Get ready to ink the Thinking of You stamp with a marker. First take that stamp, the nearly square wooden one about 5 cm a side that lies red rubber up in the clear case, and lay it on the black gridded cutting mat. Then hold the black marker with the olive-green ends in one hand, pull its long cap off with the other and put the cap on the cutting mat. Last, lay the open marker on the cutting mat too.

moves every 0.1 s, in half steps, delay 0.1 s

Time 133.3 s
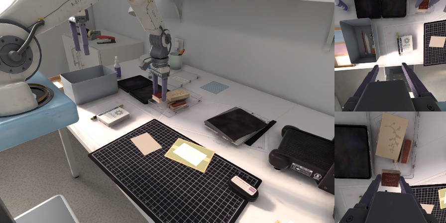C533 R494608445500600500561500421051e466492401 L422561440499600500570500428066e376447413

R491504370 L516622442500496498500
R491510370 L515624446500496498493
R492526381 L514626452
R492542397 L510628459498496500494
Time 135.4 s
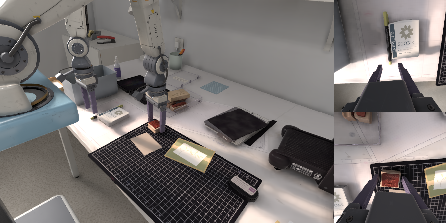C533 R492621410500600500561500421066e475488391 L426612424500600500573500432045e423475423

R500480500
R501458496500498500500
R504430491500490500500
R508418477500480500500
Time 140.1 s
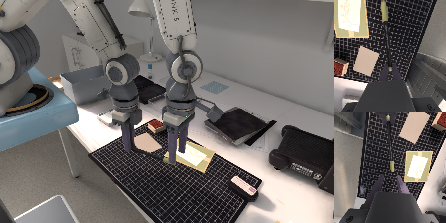C533 R509601349500600500554500584037e482468346 L475611367500600500458500409010e431490382

R488506505
L500500500
hold
hold
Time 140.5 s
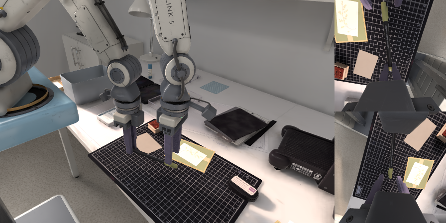C533 R506602350500600500544500590037e483469347 L476611365500600500456500410010e432491381

R500508500500500500497
R502518500
R502532500500498500495
R502540500
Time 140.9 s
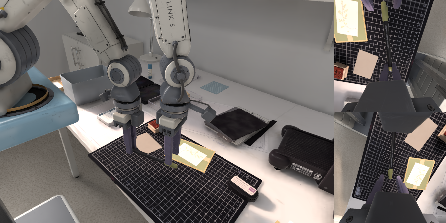C533 R506604351500600500544500590030e483470347 L476611365500600500456500410010e432491381

R500540500
R500532500
R500520500
hold
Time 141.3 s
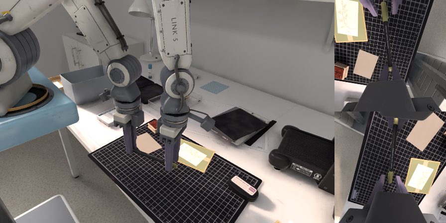C533 R506610351500600500544500590030e488475348 L476611365500600500456500410010e432491381

hold
R498500500500500500469
hold
hold
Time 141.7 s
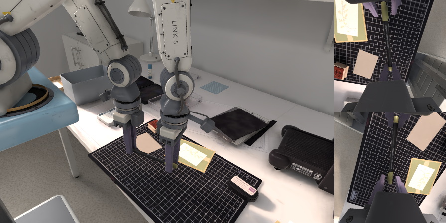C533 R506611351500600500544500590014e489476348 L476611365500600500456500410010e432491381

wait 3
R507500498
R514500493
R521500489
R530500487
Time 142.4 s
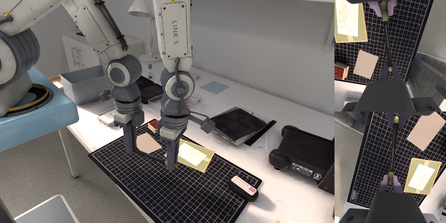C533 R506611350499600500544500590013e489476348 L476611365500600500456500410010e432491381

R544498482
R557498477
R547500475
R540500479
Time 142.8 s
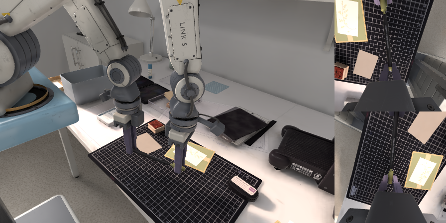C533 R513611348500600500544500590013e490477345 L476611365500600500456500410010e432490381

R526500486
hold
hold
hold
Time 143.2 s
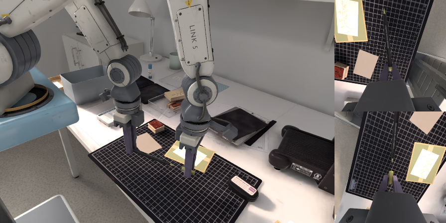C533 R518611345500600500544500590013e492478343 L476611365500600500456500410010e432491381

hold
R500514502
R500528502
R500548500
R500556500
